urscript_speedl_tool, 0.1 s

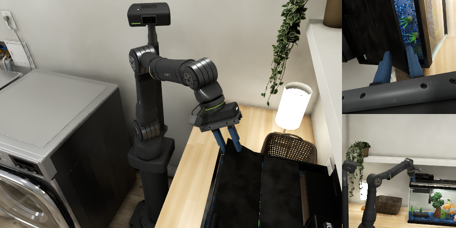R 150 520 488, 38 83 -40, -82 50 27, 30. Camera 1888, -2 63 78, 100 4 0

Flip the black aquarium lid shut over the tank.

speedl(in_tool([-0.007, 0.050, 0.029, 0.00, 0.00, 0.00]), a=5)
rq_move(187)
